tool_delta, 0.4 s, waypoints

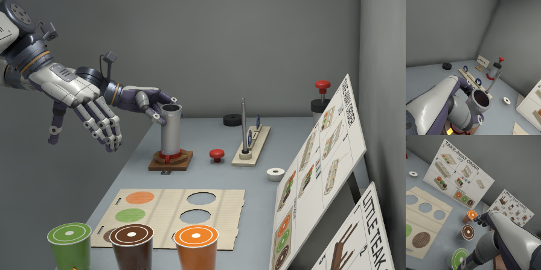R -226 364 999, 0 100 0, 96 0 -28, 96, tips 15 -12 123, 21 106 124, 4 106 125, -13 107 122, -28 104 102. L -112 490 1467, 67 53 -52, -62 0 -79, 42, tips 15 -16 124, 24 -72 125, 7 -74 125, -10 -42 56, -22 -42 51. Base. Camera 614, -2 35 94, 100 7 0

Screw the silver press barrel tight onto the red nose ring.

R500499500 L489500490500513500485t501482497i499508498m500509497r500501501l500500500 B500500500
